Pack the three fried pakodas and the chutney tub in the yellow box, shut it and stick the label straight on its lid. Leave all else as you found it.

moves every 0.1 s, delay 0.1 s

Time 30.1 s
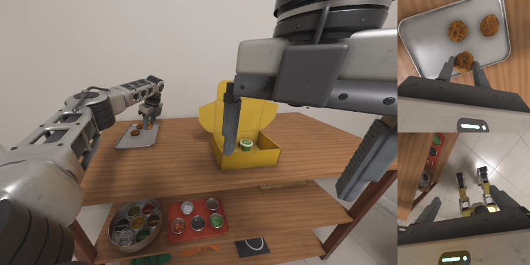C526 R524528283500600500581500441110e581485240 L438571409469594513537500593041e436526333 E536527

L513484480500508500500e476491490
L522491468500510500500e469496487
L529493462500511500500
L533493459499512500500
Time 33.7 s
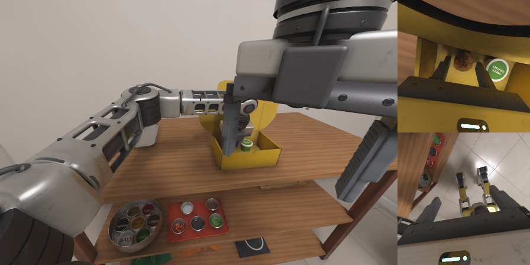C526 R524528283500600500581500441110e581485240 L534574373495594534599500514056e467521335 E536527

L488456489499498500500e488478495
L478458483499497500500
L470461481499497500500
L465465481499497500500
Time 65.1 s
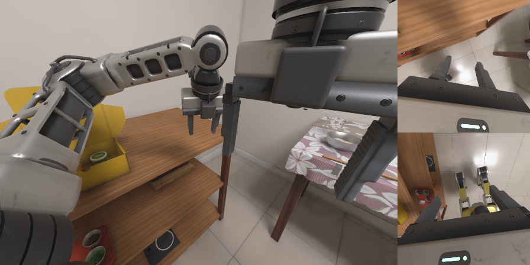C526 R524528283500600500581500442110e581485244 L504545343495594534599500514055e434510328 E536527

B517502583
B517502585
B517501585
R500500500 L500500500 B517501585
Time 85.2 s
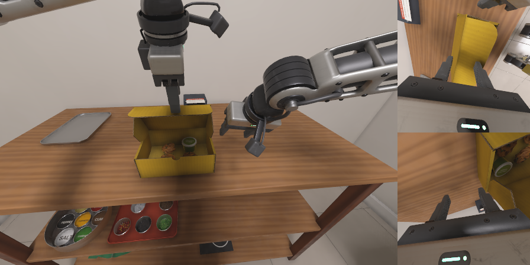C533 R527556342484584552401484496079e598495283 L488529328497593537508538408049e423496287 E495533

R482496540483496503510
R474499537483495503500
R465503531483494504500
R459508524483494504500
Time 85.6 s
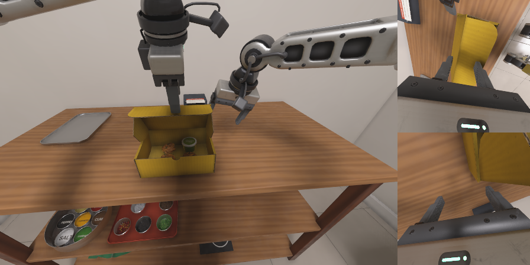C533 R518555358477593527403478494094e582501298 L488529328497593537509537408049e423496287 E495533

R456513514484495504500
R456517504485495504500
R465519495488495503500
R481521489493497501500
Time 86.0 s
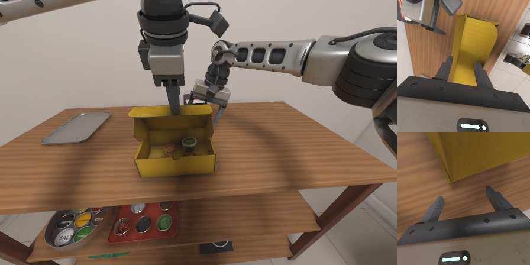C533 R499562362470595501405470492094e560512307 L488529328497593537509537408049e423496286 E495533

R494517488
R500511488
R501505491
R501501496500500501500
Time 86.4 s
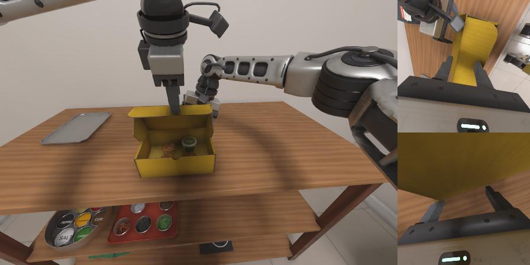C533 R496568357470595497405470491094e563513307 L488529328497593537508537408049e423496287 E495533

hold
hold
hold
L500508499
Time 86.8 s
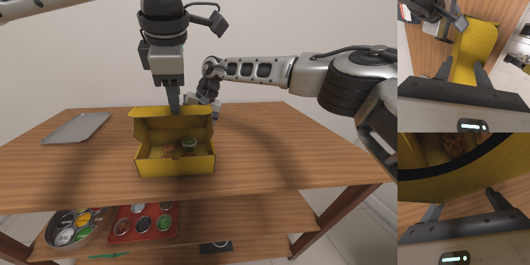C533 R496568356469595497405469491094e564513307 L488529328497593537508537408049e423496287 E495533

L500516498
L500520499
L500519500
L500520501
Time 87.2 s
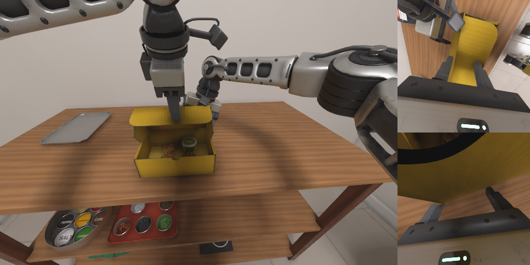C533 R496568356469595497405469491094e564513307 L488535327497593537509538408049e421499288 E495533

L500520503e498506502
L500520504
L499519503
L499520502
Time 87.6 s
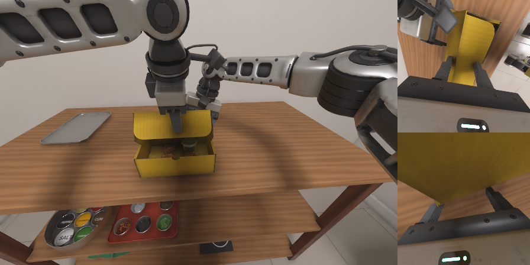C533 R496568357469595497405469491094e564513307 L488543328497593537508537408049e420502289 E495533

L500520501
L500519499
L500518497
L500518495
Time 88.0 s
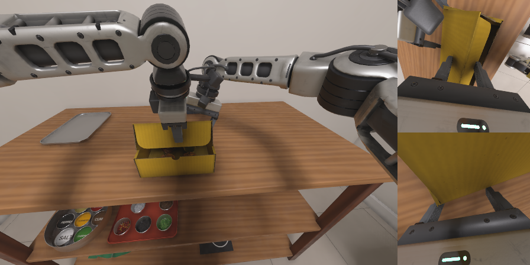C533 R496568357469595497405469491094e564513307 L488551328497593538508538408049e419506290 E495533

L501516495
L501511495
L501506494500500500511
L501504494
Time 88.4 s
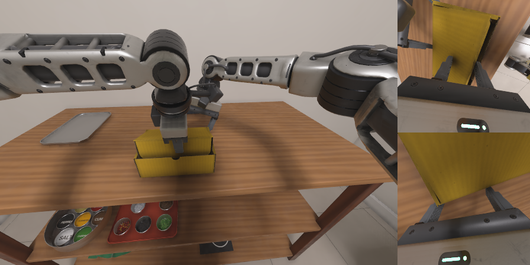C533 R496568356469595497405469491094e564513307 L488557325497593538508538408049e419508291 E495533

L500504494500500500512
L500508495
L500512496e499501500
L500514497499500500500
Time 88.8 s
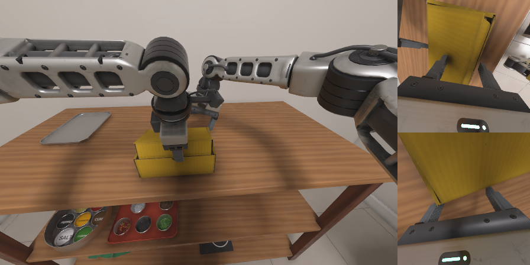C533 R496568356469595497405469491094e564513307 L488559323497592538508538408070e419508291 E495533

L500513498
L500513499
L500512499
L500507499
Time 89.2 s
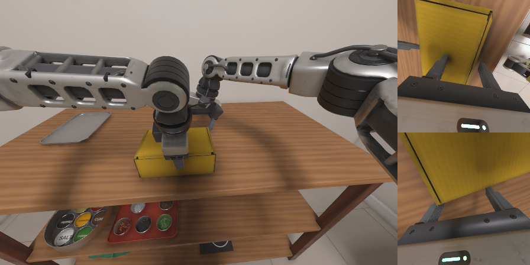C533 R496568356469595497405469491094e564513307 L488565322497593538508538408070e419510292 E495533

hold
hold
R502491505 L501490499
R504481510500500500494 L501479498
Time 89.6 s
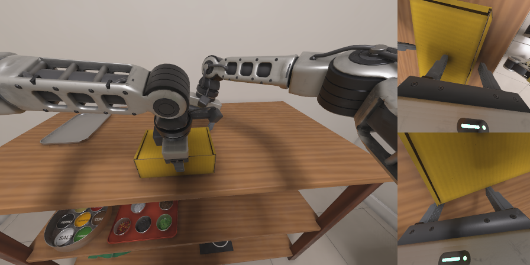C533 R496567357469595497405469491094e563512307 L488565322497593538508538408070e419510292 E495533

R504476512503502504500 L500473498499503500500
R503479512506504508493 L499474498498508501500
R503484513508506511500 L497479501498513502500
R502489514508509513493e525497495 L494486503497516503500
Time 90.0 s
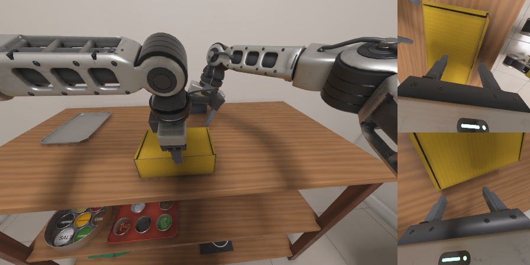C533 R497558362462592504408462493081e568510305 L488555321499593536501536407070e417506290 E495533

R503494516506511514500 L491492505496518504500
R504497517505511514495 L489496506496518504500
R504499517505512514500 L488498506496518503500
R503500516505512514494 L487499507496518503493
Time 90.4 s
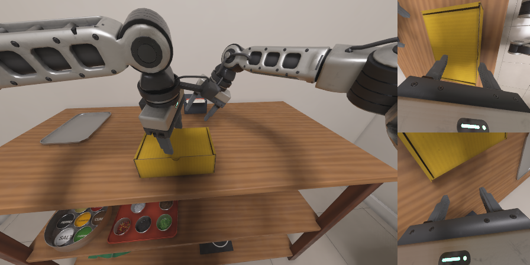C533 R499556369446582520417444503069e578512304 L484551323503595530474530408070e413508288 E495533

R504501516505512514500 L487499507497518503500e490503496
R504501517504513514494 L487499507497518503491
R505502517503513513500 L488498506496518503500
R505502517503513513494 L488498507496518503491
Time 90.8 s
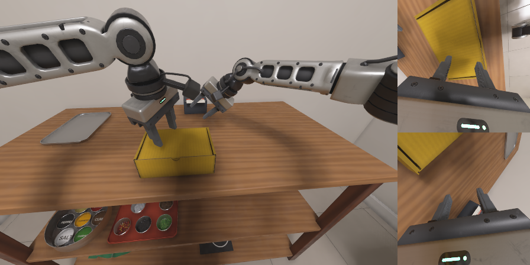C533 R500556376435567536432428513057e585516302 L479551326506597524449524417054e409511287 E495533

R505502517504514513500 L488497507497518504500
R505503517504514512492 L488496507497518504490
R505502517504514512500 L487496507496518503500
R505503517504514512489 L487495506496518503490
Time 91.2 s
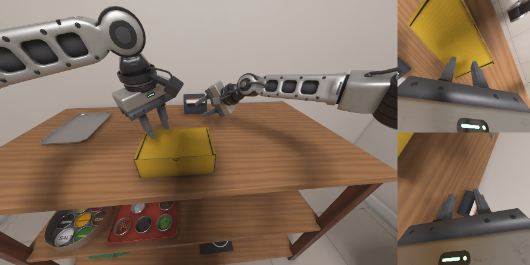C533 R503557384433552553451416521043e587517301 L473549329506598517427516433035e408512287 E495533

R504503516505514511500 L488495506496518503500
R504503516505514510488e468462500 L489494506497518503488
R506500517505515510500e462466500 L488494506497518503500
R511498520506516510500e471483502 L487493506496518504494e503496500
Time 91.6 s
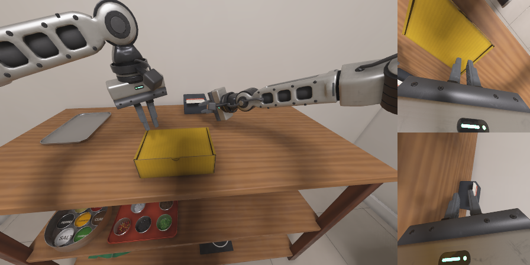C533 R504559390438537569470408523020e577505301 L468547332506599509412510454013e408513287 E495533

R512498519508516509500e484499504 L487494506496518504500
R511499518508516508500e488507506 L488495505497518503500
R508503517508515507500e487512508 L487497504497517503500e502496499
R506504517509515507500e488519510 L487498504497515503500e501491497
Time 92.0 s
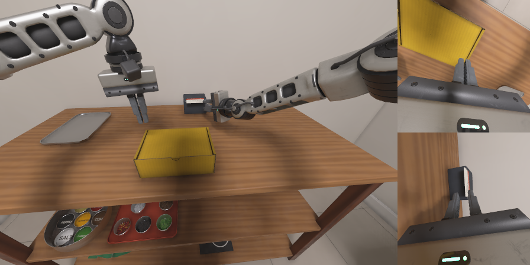C533 R509558398453521585488402517020e570507304 L462544334503600503402503479003e409511287 E495533

R504505515509514506500e489524510 L492499503498510502500e500493498
R502505513509513505500e490525509
R501503507506508503500e493517506
R501501502
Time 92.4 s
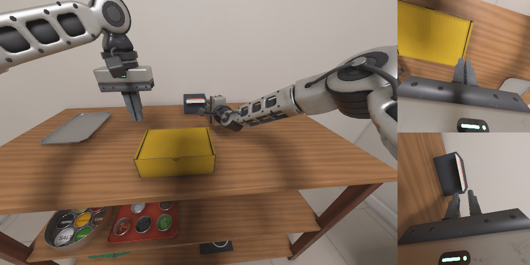C533 R510560404469506595498400506020e566516307 L460544335500600500400500491003e410509287 E495533

R500499500
R500500500500500500500
R499501501
R495501507e497508502
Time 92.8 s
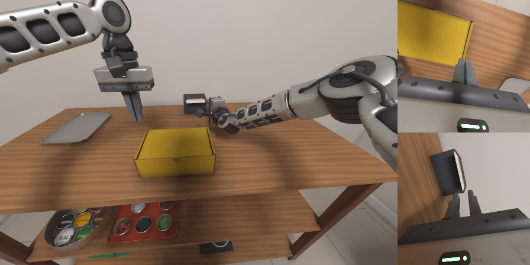C533 R511560405470505595498400505020e566516307 L460544335500600500400500491003e410509287 E495533

R490501513500499500500e495516504
R489502516e494521505
R491501517e494520503
R494501516e491517503
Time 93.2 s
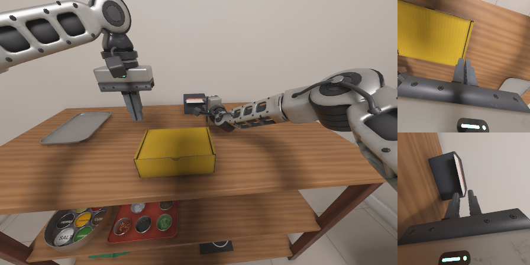C533 R507560410470505595498400505020e564524309 L460544335500600500400500491003e410509287 E495533

R496501514e490514503
R497501508
hold
hold
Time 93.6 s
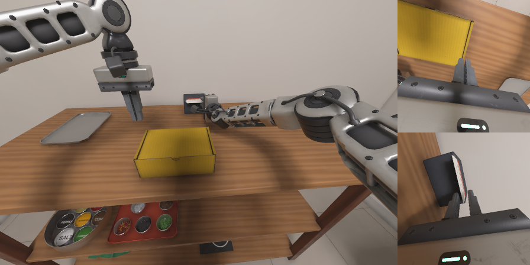C533 R505561415470505595498400505020e561528310 L460544335500600500400500491003e410509287 E495533

R500500500500500500494
hold
hold
hold
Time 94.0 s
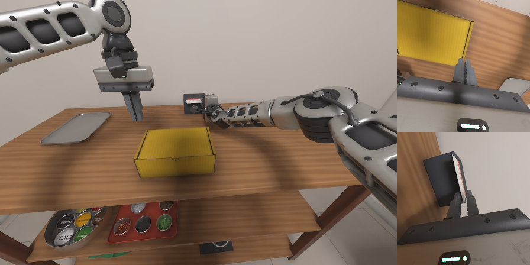C533 R505561415470505595498400505014e561528310 L460544335500600500400500491003e410509287 E495533

R500500500500500500486
hold
hold
R500496500
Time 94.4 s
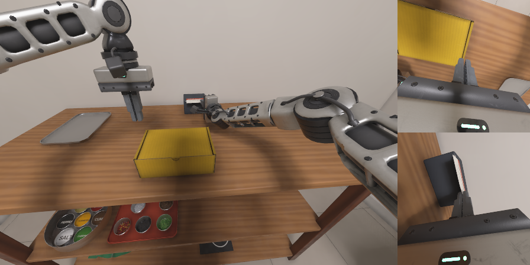C533 R505561415469505595498400505000e561528310 L460544335500600500400500491003e410509287 E495533

R500492501e504499499
R500489501e505500500
R501487501e507498499
R500484500e506495499
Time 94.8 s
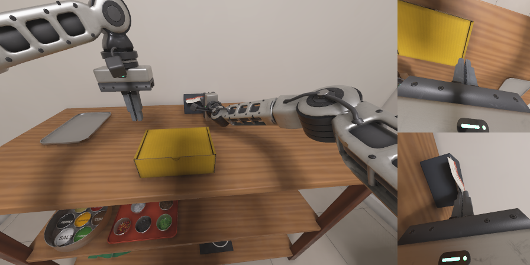C533 R505558415470505595498400505000e562528310 L460544335500600500400500491003e410509287 E495533

R500483499e507494498
R500489499e504495499
hold
hold
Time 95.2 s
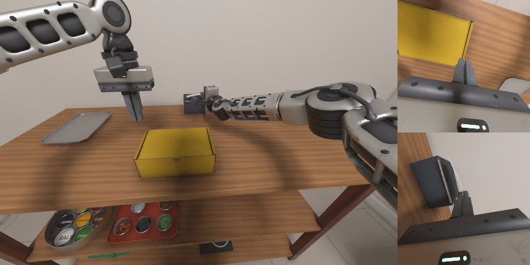C533 R505552415470505595498400505000e564526309 L460544335500600500400500491003e410509287 E495533

hold
R501496490499500500500
R501491479498500501500
R502488466497500501500
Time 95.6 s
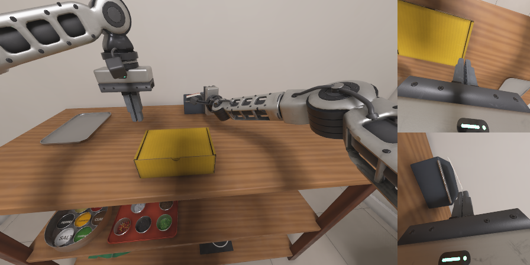C533 R505551412469506595498400506000e568522308 L460545335500600500400500491003e410509287 E495533

R501488457496500501500e523469488
R498489451496501501500e523474487
R495492448496501501500e522484489
R494495447495501501500
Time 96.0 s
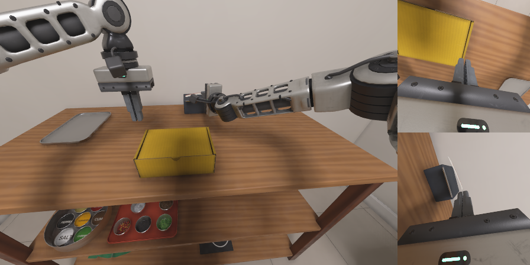C533 R506546396470510595500401511000e576513304 L460544335500600500400500491003e410509287 E495533

R495498447495501501500
R495501447495500501500e508489492
R494502447496500501500e505489493 L501501500
R493503447496500502500e501490495 L508502501
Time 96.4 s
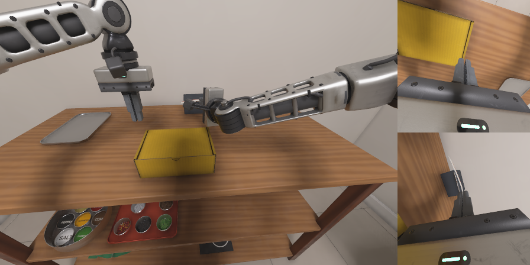C533 R503545370471517594502402519000e583506299 L460544335500600500400500491003e410509287 E495533

R492504447495501502500e497491498 L517504503
R491506448495501501500e491493501 L527507505
R489507449496500501500e485494503 L534509506500500500495
R485510455496500501500e477497506 L539510507
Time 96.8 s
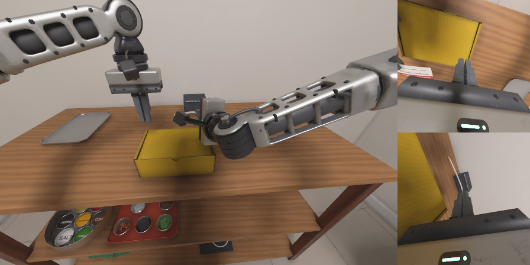C533 R500548347471523593503403525000e580503299 L468547337500600500400500491001e418510291 E495533

R482513464495500501500e472500508 L541511507
R486518477491500498500e480502507 L539511507
R492520489488499495500e492502503 L536509506
R497519496488498494500 L529507505
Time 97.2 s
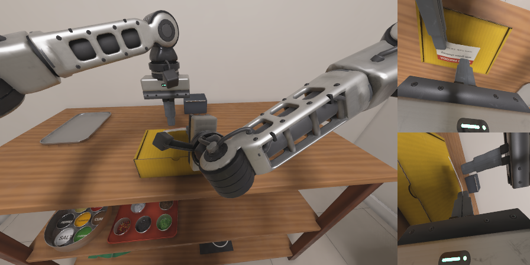C533 R494554334471533590502406535000e572503302 L485551340500600500400500491000e432511296 E495533

R499515497489498494500 L520505503
L509502502
R500502499498499499500
L500500500
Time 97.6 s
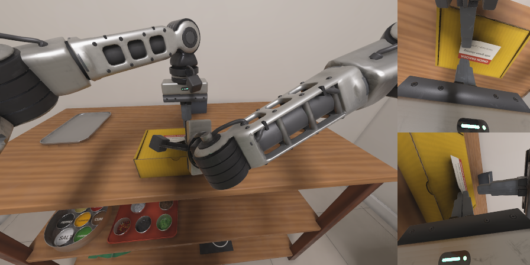C533 R493559333472546585495411546000e572503302 L493553341500600500400500491000e437511297 E495533

hold
L500501500
L500508500
L500516500
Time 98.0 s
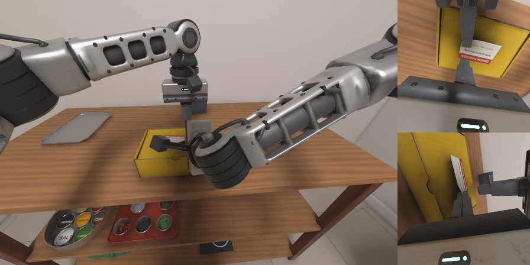C533 R494559333472546584495412546000e573503302 L493554341500600500400500491000e437512297 E495533

L500519500
L499517500
L500513500
L500510500
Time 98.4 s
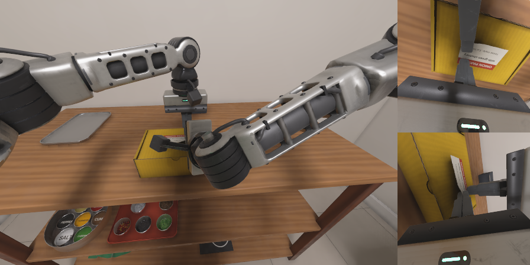C533 R494559333472546584495412546000e573503302 L493561341500600500400500491000e435515298 E495533

L500505500
R500500500500500500513 L500503500
hold
hold
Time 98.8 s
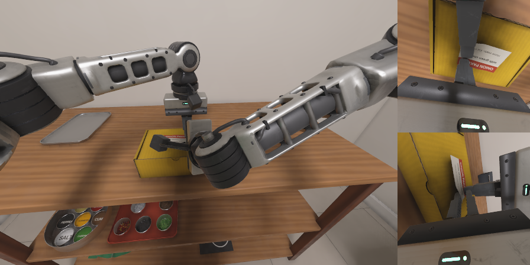C533 R494559333472545584495411546013e573503302 L493562341500600500400501491000e435516298 E495533

hold
hold
R500499500
R501496498
R503493493
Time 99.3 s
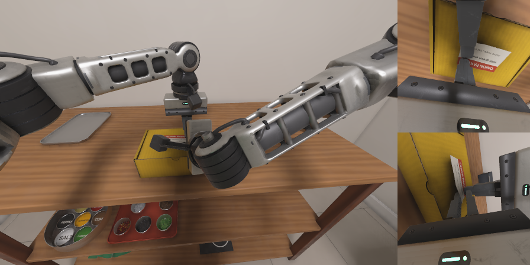C533 R494558333472546584495411546013e573503301 L493562341500600500400501491000e435516298 E495533

R506490489499500500511
R514487492498500499500
R523484497497500499519 L500502500
R533481505495500498500e543490476 L500498500
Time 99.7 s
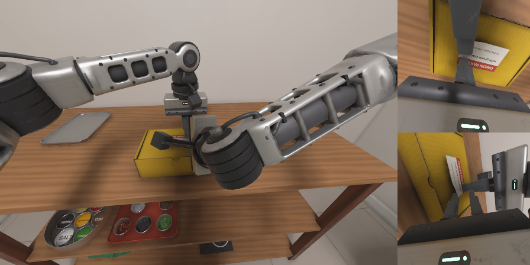C533 R498553329472548583494412548039e581499297 L493562341501600500400501491000e435516298 E495533

R539479511493500498518e551494469 L498493500
R541479512492500498500e550499466 L489491499
R539480511493500498509 L479494498500500500520
R531484509495501498500 L474499498e476498494
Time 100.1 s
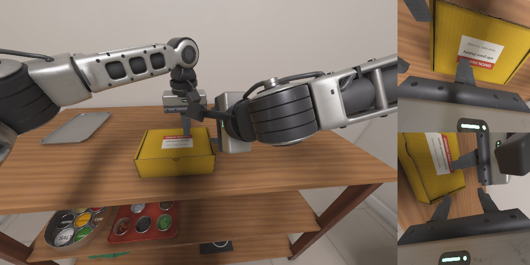C533 R512546332473556579492417556061e597498287 L491560341500600500400500491000e434515298 E495533

R522489507496501498500 L476502498e478499494
R511494504 L485506499e487501497
L494509500
L499508500
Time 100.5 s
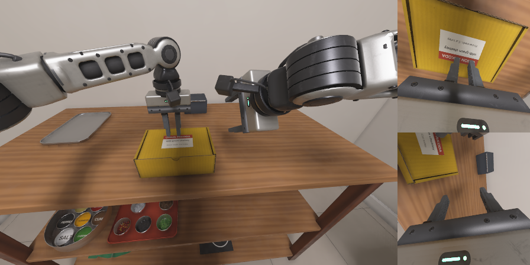C533 R522540335475561575490421561070e607500279 L482561340500600500400500491020e425515296 E495533

hold
L500498500
L501493498
L502493490
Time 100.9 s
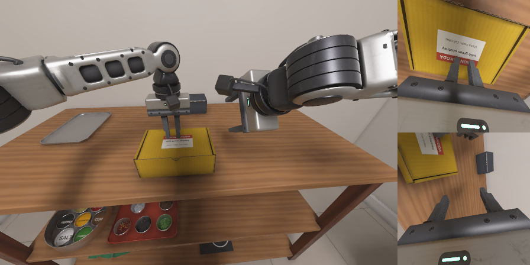C533 R522541335475561575490421561070e606499279 L481562340500600500400500491020e425516296 E495533

L502497483
L500504487
L500509496
L500508500
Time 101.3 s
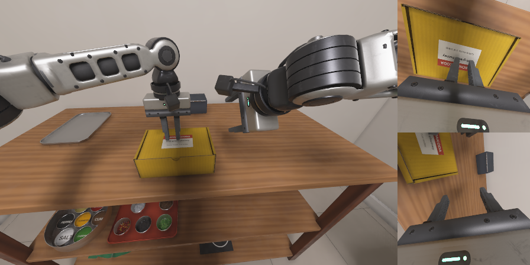C533 R522541335475561575490421561070e606499279 L482561335500600500400500491020e422516295 E495533

hold
L500498500
L503493500
L515493501
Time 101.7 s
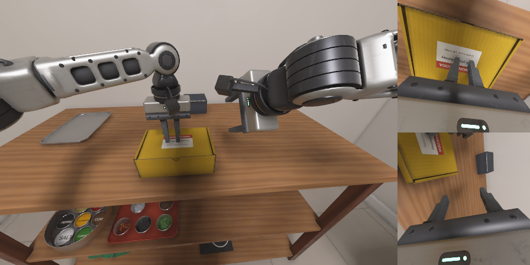C533 R522541335475561575490421561070e606499279 L482561335500600500400500491020e423515295 E495533

R501500500 L525497502
L520504502e517498504
L507508501
L500507500
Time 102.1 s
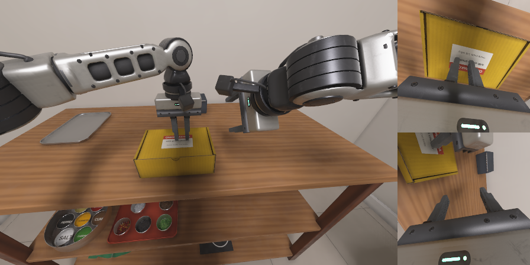C533 R523541335475561575490421561070e606500279 L489561336500600500400500491020e429515297 E495533

hold
R500500500 L500498500
L500493499
L501493491
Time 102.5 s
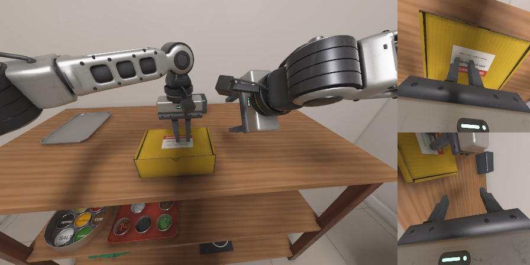C533 R523541335475561575490421561070e607500279 L489561335500600500400500491020e429514296 E495533

L502498483
L501504487
L500508495
L500508500
